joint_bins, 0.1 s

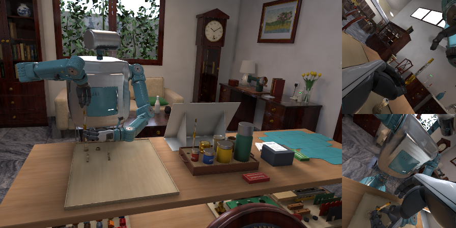R joints 104 33 -84 81 132 -104 -91, 441 -151 1083, 0 0 -100, -85 52 0, 30, tips 15 24 124, 24 69 125, 6 69 125. L joints 43 5 -52 65 128 -46 -9, 444 -147 932, -57 -82 3, -82 57 -3, 3, tips 15 -37 124, 23 -55 125, 7 -55 125. Torso joints 294. Base. Camera 1660 -302 1391, -85 45 -28, 45 89 6

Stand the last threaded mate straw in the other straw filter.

128 128 128 128 128 128 128 81 128 128 128 128 128 128 128 128 128 128 127 128 126 128 127 127 0 128 128 128 128 128 128 128 128 128 128 128 128 128
